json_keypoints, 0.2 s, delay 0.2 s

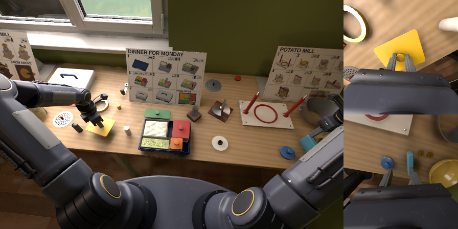R 415 -599 152, 0 0 -100, 28 -96 0, 46. L 430 412 57, 0 0 -100, -69 -72 0, 23. Base. Head 5 57. Camera 43 6 797, 54 5 -84, 9 -100 0
{"right": {"points": [415.0, -599.3, 272.2, 406.1, -567.7, 152.2, 424.7, -630.9, 152.3]}, "left": {"points": [430.3, 412.7, 177.1, 415.5, 396.9, 57.1, 445.4, 428.0, 57.1]}, "base": [0.0, 0.0, 0.000], "head": [0.086, 0.996]}

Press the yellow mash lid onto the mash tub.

{"right": {"points": [415.0, -599.5, 272.1, 406.0, -567.9, 152.1, 424.6, -631.1, 152.1]}, "left": {"points": [431.0, 359.0, 238.9, 424.8, 351.5, 118.9, 438.0, 366.5, 118.9]}, "base": [-0.1, 0.0, 0.000], "head": [0.089, 0.995]}
